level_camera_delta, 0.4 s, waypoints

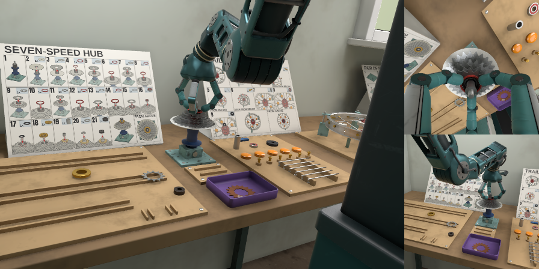R 9 238 904, 3 100 2, 77 -1 -64, 34, tips 0 -26 136, 20 12 137, -24 14 135. Base. Camera 367, 4 32 95, 99 -11 0

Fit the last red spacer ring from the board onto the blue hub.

R499496499501500498485t500506497i491495494m508494497 B500500500
